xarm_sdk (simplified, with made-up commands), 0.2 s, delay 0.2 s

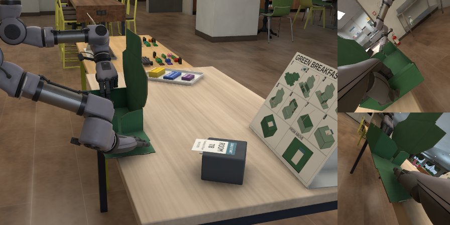R 324 -265 764, 16 18 -97, 61 75 24, 30, tips 55 104 74, 30 143 97, 5 154 101, -20 144 98, -44 123 85. L 328 132 851, 4 -5 -100, -3 100 -5, 6, tips 15 -36 123, 21 -57 124, 5 -57 123, -12 -43 54, -28 -41 51. Base. Camera 157 -1343 1345, 26 90 -35, 96 -28 1
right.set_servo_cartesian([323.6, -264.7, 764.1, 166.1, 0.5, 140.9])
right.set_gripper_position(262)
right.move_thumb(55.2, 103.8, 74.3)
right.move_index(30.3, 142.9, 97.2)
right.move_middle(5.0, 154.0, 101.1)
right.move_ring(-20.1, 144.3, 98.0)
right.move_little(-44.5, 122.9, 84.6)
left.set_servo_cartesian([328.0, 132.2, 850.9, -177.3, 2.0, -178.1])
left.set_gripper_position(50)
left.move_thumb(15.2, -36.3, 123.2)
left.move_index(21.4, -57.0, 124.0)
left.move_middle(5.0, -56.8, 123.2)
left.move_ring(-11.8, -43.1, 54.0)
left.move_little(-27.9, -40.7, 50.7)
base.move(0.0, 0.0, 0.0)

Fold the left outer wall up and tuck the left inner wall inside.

right.set_servo_cartesian([312.7, -267.4, 779.5, 170.4, -0.4, 142.0])
right.set_gripper_position(67)
right.move_index(29.9, 140.3, 99.1)
right.move_middle(5.0, 128.9, 122.1)
right.move_ring(-19.8, 143.0, 99.3)
right.move_little(-44.2, 123.9, 83.3)
left.set_servo_cartesian([321.7, 131.2, 839.9, -177.1, 0.0, -177.7])
left.set_gripper_position(0)
left.move_thumb(16.2, -47.4, 119.6)
left.move_index(21.4, -55.4, 123.5)
left.move_middle(5.0, -54.2, 122.4)
left.move_ring(-11.8, -42.9, 55.5)
left.move_little(-27.7, -40.8, 50.7)
base.move(0.0, -0.1, 0.0)
